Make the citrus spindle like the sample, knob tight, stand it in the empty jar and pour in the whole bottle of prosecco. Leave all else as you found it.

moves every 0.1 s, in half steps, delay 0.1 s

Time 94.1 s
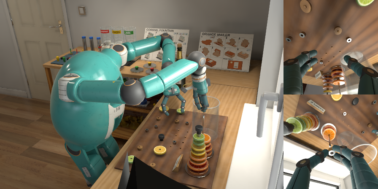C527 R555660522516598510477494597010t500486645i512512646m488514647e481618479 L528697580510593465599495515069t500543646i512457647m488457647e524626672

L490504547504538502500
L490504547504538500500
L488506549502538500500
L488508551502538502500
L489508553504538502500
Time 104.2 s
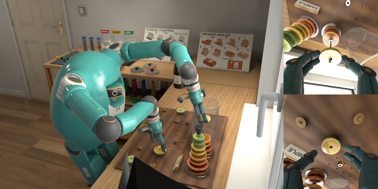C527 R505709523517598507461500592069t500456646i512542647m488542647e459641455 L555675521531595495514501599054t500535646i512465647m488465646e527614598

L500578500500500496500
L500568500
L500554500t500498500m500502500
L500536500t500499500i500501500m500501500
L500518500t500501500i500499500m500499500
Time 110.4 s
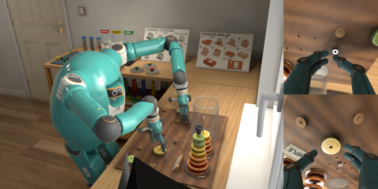C527 R505709523517598507461500592069t500456646i512542647m488542647e458641455 L545709580515598489530506595009t500513645i512487647m488487646e531626657

Lt500495500i500506500m500505500
Lt500506500i500495500m500495500
L500502504t500510500i500490500m500492500
L501504508m500491500
L505506516
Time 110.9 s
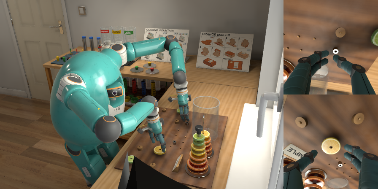C527 R505709523517598508461500592069t500456646i512542647m488542647e458641455 L545709580515598490530505595015t500516646i512485647m488485647e531625657

L506508521
L505506516
L503504510
hold
hold
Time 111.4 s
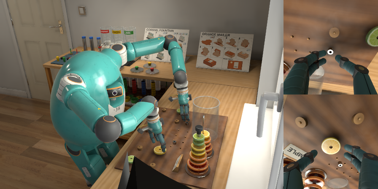C527 R505709523517598508461500592069t500456646i512542647m488542647e458641455 L546710584515598490530505595022t500520646i512481647m488481647e530626660

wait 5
L500506498
L500514498
L498526498
L498534498
L500530500
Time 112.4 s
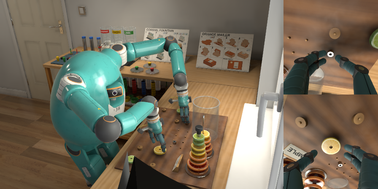C527 R505709523517598508461500592069t500456646i512542647m488542647e458641455 L546714584515598490530505595022t500520646i512481647m488481647e530628659

L500518500498500500500
L500508500
hold
L500502500
Lt500496500i500505500m500504500
Lt500495500i500506500m500505500
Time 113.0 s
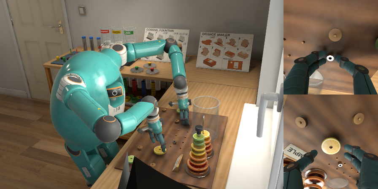C527 R505709523517598508461500592069t500456646i512542647m488542647e458641455 L546718584515598489530506595022t500520645i512481647m488481647e531630659

Lm500505500
Lt500495500i500506500m500505500
Lt500495500i500506500m500505500
Lt500495500i500506500m500506500
Lt500501499i500507499m500500499
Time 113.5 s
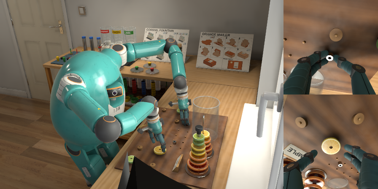C527 R505709523517598508461500592069t500456646i512542647m488542647e458641455 L546717583515598488530507595011t500514646i512486648m488486647e531630659

Lt500497498i500504498m500504498
Lt500496498
Li500502499
Lt500495499
hold
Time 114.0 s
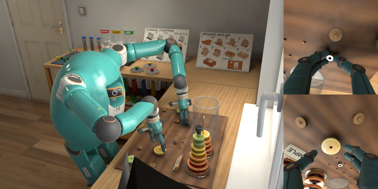C527 R505709523517598508461500592069t500456646i512542647m488542647e459641455 L546718583515598488530507595010t500514645i512488647m488487647e531630659

hold
L500498502
L500490500
L497470494
L491450485
L484432471
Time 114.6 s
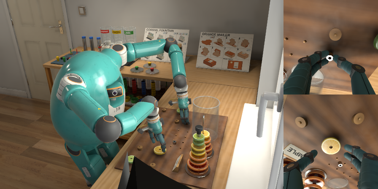C527 R505709523517598508461500592069t500456646i512542647m488542647e459641455 L546715583515598489530506595010t500514646i512487647m488487647e530629659

L482420456e507458470
L483414442e510454457
L487416437502500502500e508458449
L492418433
L496418431
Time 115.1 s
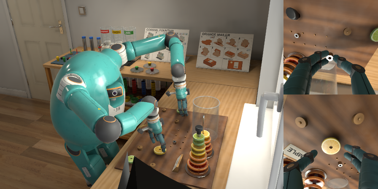C527 R505709523517598507461500592069t500456646i512542647m488542647e459641455 L542694571515598489530506595010t500514646i512487647m488487647e532618650

L500424428
L506424424
L513428423
L519432419
L525438418e491474417
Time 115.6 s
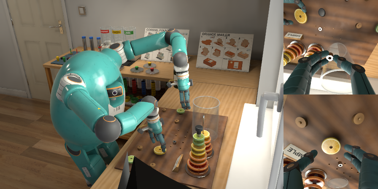C527 R505709523517598507461500592069t500456646i512542647m488542647e458640455 L542673552514598490530505595010t500514646i512487647m488487647e533610632

L529444416e485476412
L537454415
L541466417500502498500
L540490433
L534506451
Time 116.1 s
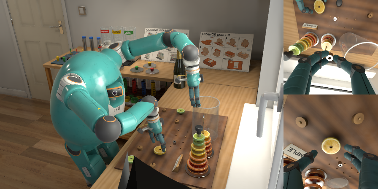C527 R505709523517598507461500592069t500456646i512542647m488542647e458641455 L550659529514599490531505595010t500514646i512487647m488487647e528606608

L522510472
L511510489
hold
hold
L500500500
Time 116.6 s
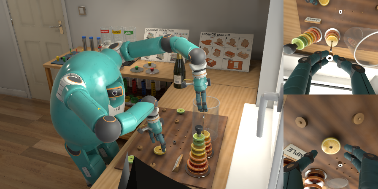C527 R505709523517598507461500592069t500456646i512542647m488542647e458641455 L555661521514598490531505595010t500514646i512487647m488487647e525609599

hold
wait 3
R500506500 L500504500
R500512500 L500508500
R500524502 L500518500
R500534502 L500524500
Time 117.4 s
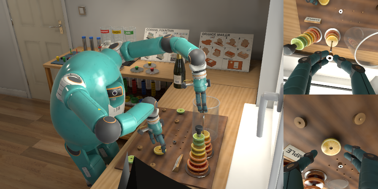C527 R505710523517598507461500592069t500456646i512542647m488542647e458641455 L555662521515598490531505595010t500514646i512487647m488487647e526610599

R500530500 L502524500
R500518500t500504500i500496500m500496500 L502518500m500502499
Rt500505500i500495500m500495500 L500518502
L498524502498498498500
Rt500505500i500495500m500495500 L498538502495498494500e509508517
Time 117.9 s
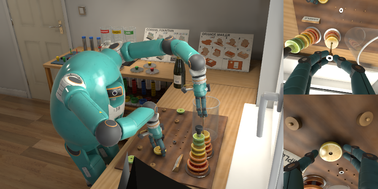C527 R505716523517598508461500592062t500460646i512539647m488539647e458645455 L555668522515598490531505595010t500513646i512487647m488487647e527613599

Rt500505500i500495500m500495500 L498554500493498491500e512514523
Rt500505500i500495500m500495500 L498566502491498489500e514524525
Rt500501500i500495500m500495500 L498574502489498489500e514532523
Rt500501500i500499500m500499500 L500560500
R500502500t500504499i500498499m500498499 L500552500498500498500t500497499m500502500
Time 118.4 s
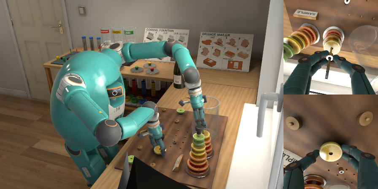C527 R505716523517598507461500592055t500463646i512534647m488535647e458645455 L555684522523596483530510595010t500513646i512487647m488487647e530618605

Rt500505499 L500534500t500499500i500501500m500501500
L500516500t500501500i500499500m500499500
Ri500498500m500497500 Lt500502500i500498500m500498500
Lt500504500i500496500m500496500
Lt500505500i500495500m500495500
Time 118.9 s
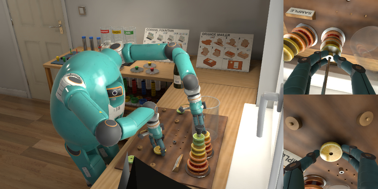C527 R505716523517598508461500592054t500464645i512535646m488535646e458645456 L555690522524596483530510595013t500515646i512486647m488485647e530622605

Lt500505500i500494500m500495500
Li500496499m500497499
hold
hold
L500498500
L498494500
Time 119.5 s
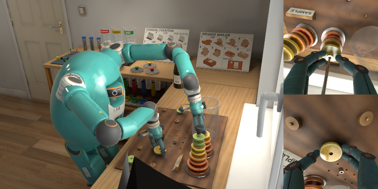C527 R505716523517598508461500592053t500464645i512535646m488535647e458645456 L555690522524596483530510595023t500520646i512480647m488480646e530622605

L490488499
L478484500
L454484500
L431488504500504500500i500501500m500501500
L418498519502516500500e504480522
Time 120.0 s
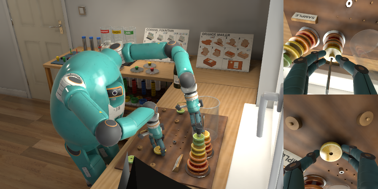C527 R505716523517598508461500592053t500464645i512534646m488535647e458645456 L550687522524596482530510595024t500521646i512480647m488480646e530620606

L417506535504528502500e507482535
L426512546504534502500e510492543
L437516553504536502500e510498547
L449520556504536502500
L457518555504536502500
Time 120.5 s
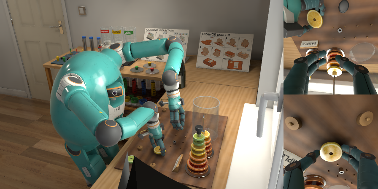C527 R505716523517598508461499592053t500464645i512534646m488535647e458645455 L529689531519596480552508585023t500521646i512481646m488481646e532616615

L461520555506536503500
L463518557506536503500
R500494500 L467520557504536502500
R502486500 L469520558504536502500
R508466499 L471522560506536503500
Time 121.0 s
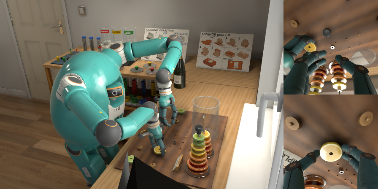C527 R505716523517598508461499592053t500464645i512534646m488535647e458645455 L519694547510597478578506563023t500521646i512481646m488481646e534618629

R516446499 L471522562506536503500
R538430499500498502500 L470526566504536502500e496502552
R558422499 L468530572504536502500
R570418500500496500500 L467536575504532502500
R572418498500496500500 L465540575504526500500
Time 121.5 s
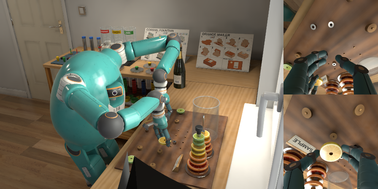C527 R513700523516598508460499592053t500464645i512534646m488535647e462637457 L510701565502598480594505533023t500521646i512481646m488481646e533619643

R573416496500494500500e532452527 L469540560502516500500
R570412498500494500500 L474536542
R570412498500494500500 L486524523
R572416498500496500500 L493512509
R579428497500496500500 L498506502
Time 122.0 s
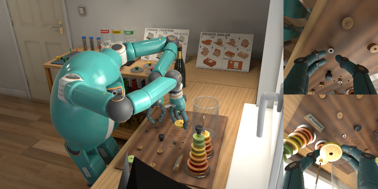C527 R532677522515598509455499589053t500464645i512534646m488535647e471625465 L503710579499598481598505521023t500521646i512481646m488481646e532625653

R585442497500496500500
R578466499
R566488498
R544502498 L500500500
R522502498
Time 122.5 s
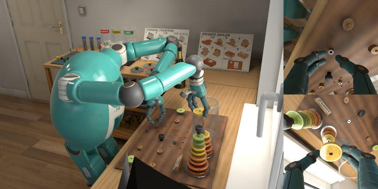C527 R553665522514599510453498588053t500464645i512534646m488535647e481619479 L503711579499598482598505521023t500521646i512481646m488481646e532625653

R506502499
hold
hold
hold
hold
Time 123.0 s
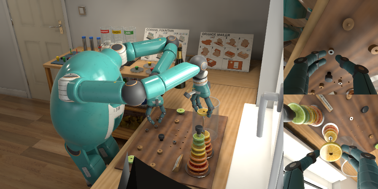C527 R555665522515598509453499588053t500464645i512534646m488535647e482619481 L503711579499598482598505521023t500521646i512481646m488481646e532625653

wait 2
R500504500 L500506500
R500510502 L502512500
R502516502 L502524502
R502520500 L502534502502500500500
R500528500 L500530500
R498536500 L500518500t500494499i500504500m500503500
